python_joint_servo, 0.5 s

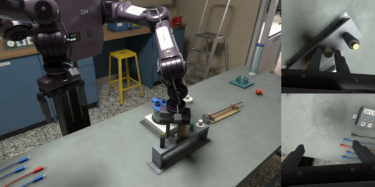R joints 131 53 -126 123 -76 19 148, 405 -234 307, 0 0 -100, 12 -99 0, 110. L joints 88 6 -118 53 -66 15 -95, 594 80 119, 0 0 -100, -82 -57 0, 29. Torso joints 827. Base. Camera 943 -444 650, -62 62 -48, 71 70 -2
right.servo_j([2.289, 0.923, -2.193, 2.149, -1.332, 0.329, 2.580])
right.gripper.move(0.110)
left.servo_j([1.539, 0.105, -2.055, 0.921, -1.149, 0.262, -1.650])
left.gripper.move(0.029)
torso.move(0.827)
base.move(0.000, 0.000, 0.000)

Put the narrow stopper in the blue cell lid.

left.servo_j([1.517, 0.091, -2.066, 0.890, -1.135, 0.264, -1.659])
left.gripper.move(0.000)
